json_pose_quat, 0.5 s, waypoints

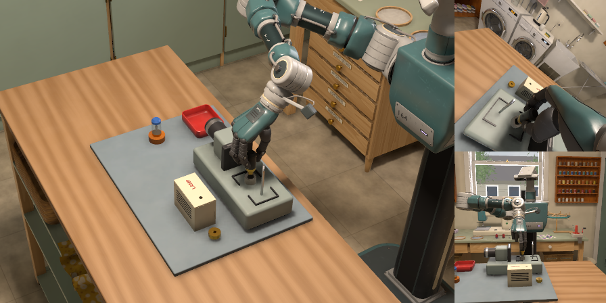R 504 -96 142, 0 0 -100, 100 -4 0, 16, tips 15 30 124, 24 60 125, 7 61 126, -10 43 56, -22 42 50. Base. Camera 1271 983 1304, -41 -64 -65, -85 52 3
{"arm": {"position": [0.504, -0.096, 0.142], "rotation": [0.002, -0.721, -0.693, -0.001], "gripper": 0.016, "thumb": [0.015, 0.030, 0.124], "index": [0.024, 0.060, 0.125], "middle": [0.007, 0.061, 0.126], "ring": [-0.010, 0.043, 0.056], "little": [-0.022, 0.042, 0.050]}, "base": [0.000, 0.000, 0.000]}

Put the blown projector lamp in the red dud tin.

{"arm": {"position": [0.497, -0.126, 0.228], "rotation": [0.014, -0.720, -0.693, -0.015], "gripper": 0.002, "thumb": [0.018, 0.041, 0.121], "index": [0.022, 0.054, 0.124], "middle": [0.006, 0.055, 0.123], "ring": [-0.010, 0.044, 0.055]}}
